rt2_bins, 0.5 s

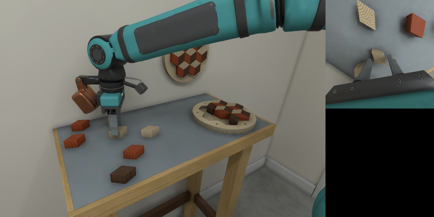R 469 438 33, 0 0 -100, -97 26 0, 45. Camera -51 461 342, 85 -28 -44, -30 -95 2

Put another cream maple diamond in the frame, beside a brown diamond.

0 129 128 128 128 128 128 202
